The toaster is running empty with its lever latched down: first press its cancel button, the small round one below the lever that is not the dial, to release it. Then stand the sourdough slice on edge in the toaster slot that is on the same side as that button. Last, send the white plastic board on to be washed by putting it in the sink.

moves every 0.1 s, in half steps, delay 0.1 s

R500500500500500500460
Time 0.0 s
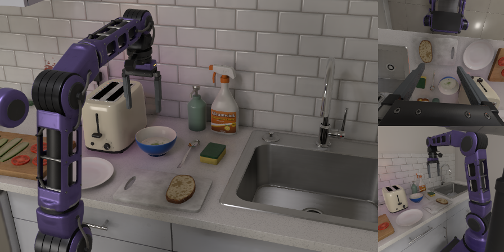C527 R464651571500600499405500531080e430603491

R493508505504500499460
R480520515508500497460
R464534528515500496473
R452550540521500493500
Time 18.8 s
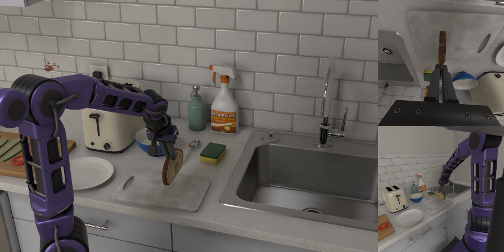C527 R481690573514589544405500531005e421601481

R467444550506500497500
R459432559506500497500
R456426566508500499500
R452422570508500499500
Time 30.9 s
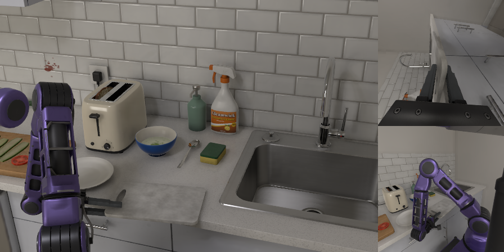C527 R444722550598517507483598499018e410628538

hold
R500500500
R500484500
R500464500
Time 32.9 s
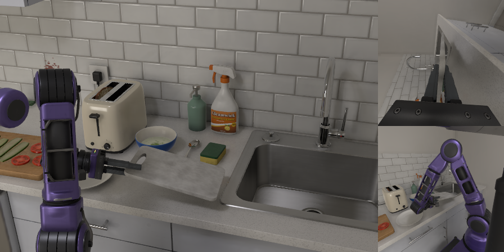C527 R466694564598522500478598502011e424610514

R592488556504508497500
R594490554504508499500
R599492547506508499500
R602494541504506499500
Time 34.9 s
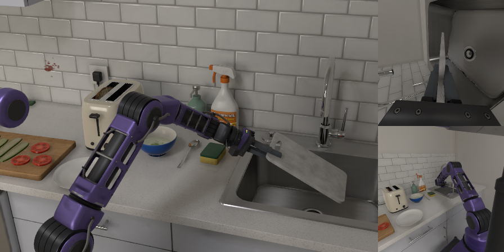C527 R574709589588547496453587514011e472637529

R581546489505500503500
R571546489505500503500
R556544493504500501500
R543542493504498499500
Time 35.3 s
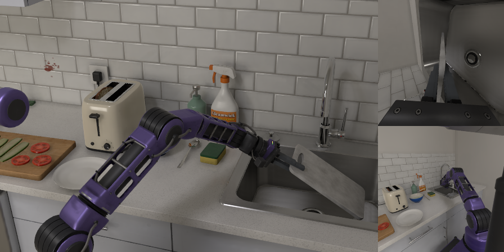C527 R589718587585552497449584516011e483648528

R534542495502498500500
R529542493502500500500
R525540494
R519538495500500500510
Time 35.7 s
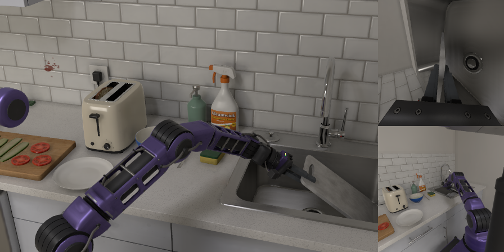C527 R596728585584555498447583517011e488656529

R506530499501498504503
R493526505500498510508
R485534506498496514500
R485546504497494519514
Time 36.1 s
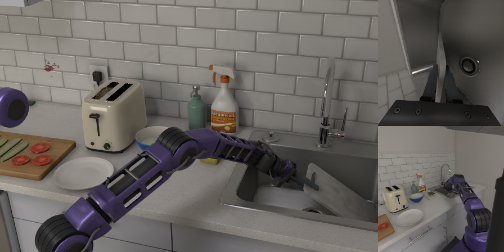C527 R596736585580560499440579516022e490660528

R483552505497494521500
R485550506497496521508
R487550506497496521500
R488548504497496521507
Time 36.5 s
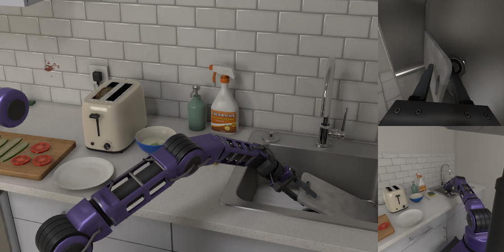C527 R593746586571570500430570512038e494666527

R488544502497498519500
R488540504497498517505
R492532503498498514500
R496524501498498512503
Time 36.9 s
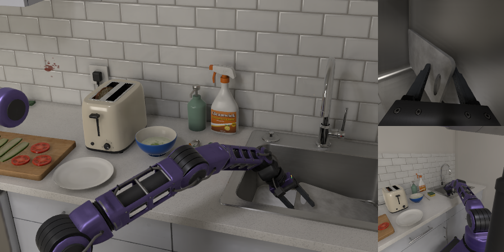C527 R591756587561579499421561509051e496675527

R494514499499500508500
R490506502499500506503
R486500500499500506500
R482500501501500508503
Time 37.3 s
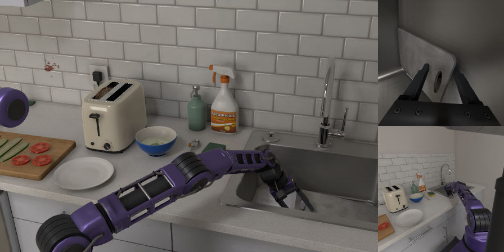C527 R589759587555583499417555508057e497677527

R482498499501500508500
R484498499499500508500
R486504502499500506500
hold
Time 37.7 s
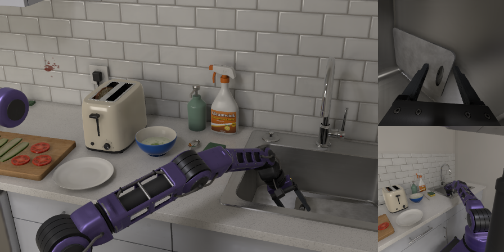C527 R585758587551586499414551508060e497675526

hold
R500500500
R500498500
R496482501
R492464501
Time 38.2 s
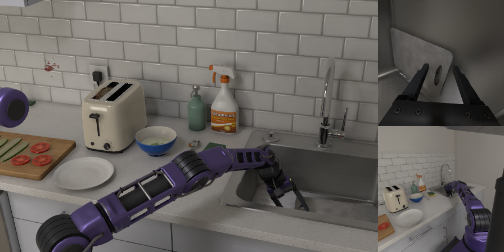C527 R585757587551586499414550508060e497674525

R486438504e498458486
R483420505
R478406499
R469404497
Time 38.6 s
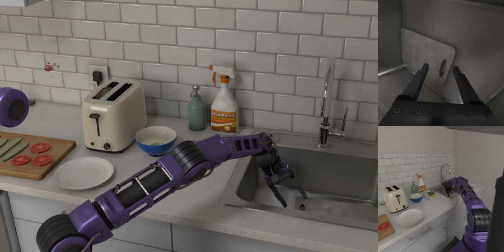C527 R581741588551586499414551508060e495662522

R464404491
R459408486
R456410481
R454414477
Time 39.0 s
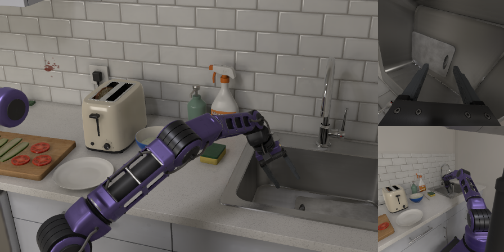C527 R573721585551586499414551508060e489645517

R455420475
R458426478e472446466
R469444483
R480464487
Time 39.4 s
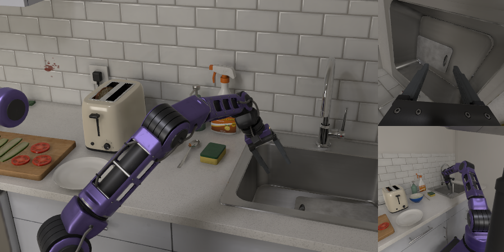C527 R564705581551586499414551508060e483633510

R489482496
hold
R500500500
hold
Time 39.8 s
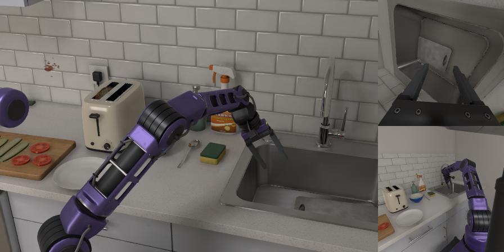C527 R563703580551586499414551508060e482631509

hold
hold
hold
hold
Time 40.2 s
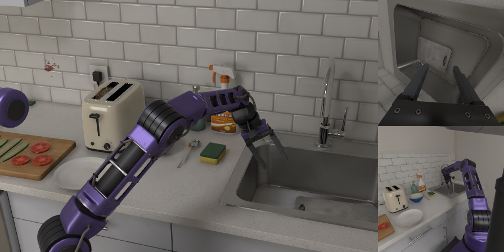C527 R563703580551586499414551508060e482631509

hold
hold
hold
hold
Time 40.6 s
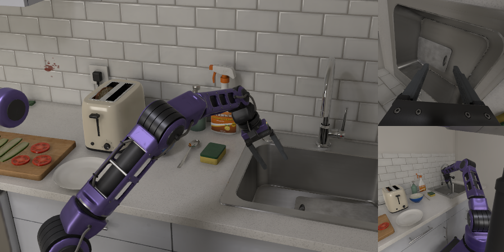C527 R563703580551586499414551508060e482631509

done
